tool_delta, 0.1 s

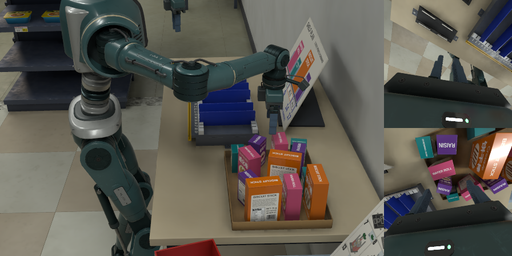R 218 771 1320, 0 100 0, -6 0 -100, 86. L -79 694 1952, 0 100 0, 30 0 -95, 24. Base. Camera 1797, -1 51 86, 100 3 0

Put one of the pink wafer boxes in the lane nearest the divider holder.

R500500500 L500500500500500500500 B503479526
